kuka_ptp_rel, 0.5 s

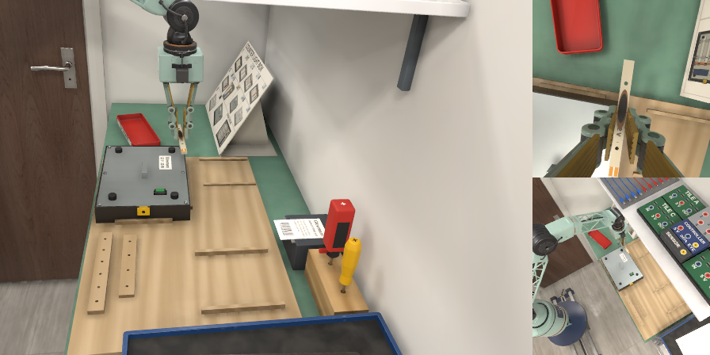R joints -10 40 80 0 59 -83, 905 145 111, 2 0 -100, 100 5 2, 15. Torso joints 31. Base. Camera 834 -1203 739, 22 84 -49, 98 -19 10

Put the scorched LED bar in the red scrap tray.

PTP_REL {A1 -7.12, A2 -2.80, A3 5.77, A4 0.38, A5 -2.46, A6 0.32}
GRIP(0.0)
